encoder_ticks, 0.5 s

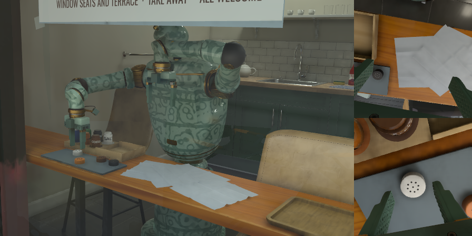R joints 93 38 -81 96 116 -112 93, 560 -190 52, -1 0 -100, 0 100 0, 56. L joints 136 37 -92 124 154 -110 123, 394 120 254, 0 0 -100, 0 100 0, 110. Torso joints 177. Base. Camera 1525 1072 474, -78 -60 -19, -61 79 4
3105,2486,1125,3138,3370,774,3104,56,3598,2469,1007,3464,3803,799,3442,110,177,0,0,2048

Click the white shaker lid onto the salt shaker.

3061,2478,1126,3118,3312,813,3072,56,3598,2469,1007,3464,3803,799,3443,110,177,0,0,2048
